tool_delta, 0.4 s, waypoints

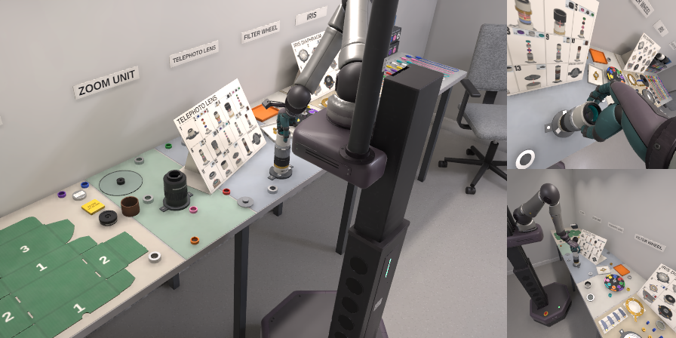R 138 883 1505, -2 100 0, -12 0 99, 46, tips 12 13 124, 24 74 125, 6 75 125, -10 43 56, -22 42 51. Base. Camera 1056, 2 57 82, 100 -3 0

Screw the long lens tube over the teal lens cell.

R499501500498499619485t508521497i500496499m500495499r500500500l500500500 B500500500
